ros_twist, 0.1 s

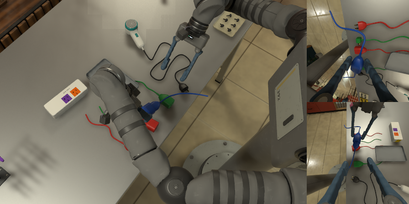R 433 -135 202, 29 52 -81, 90 -43 5, 62. L 525 9 135, -39 -7 -92, 71 -66 -25, 40. Camera 480 423 1112, 1 -43 -90, -99 -12 5

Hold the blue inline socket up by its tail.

right_twist: {linear: {x: 0.014, y: 0.029, z: -0.057}, angular: {x: 0.01, y: -0.06, z: -0.16}}
right_gripper: {position: 0.062}
left_twist: {linear: {x: -0.045, y: -0.077, z: 0.001}, angular: {x: 0.02, y: 0.00, z: 0.49}}
left_gripper: {position: 0.001}
